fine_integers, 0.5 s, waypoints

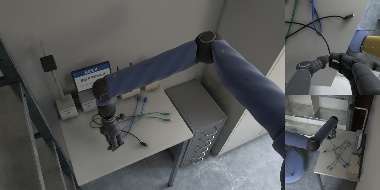R 699 73 84, -19 5 -98, -97 -18 18, 0, tips 0 -19 179, 15 2 170, -15 6 172. Base. Camera 166 247 1166, 53 -33 -78, -51 -86 2
69902,7321,8418,23353,-19518,-2714,11,0,-1889,17892,1517,160,17011,-1517,584,17174,0,0,0

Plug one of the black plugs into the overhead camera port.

74102,10802,8392,17008,-23329,-5662,0,0,241,16908,1517,-1136,16276,-1517,-833,16599,3,4,1
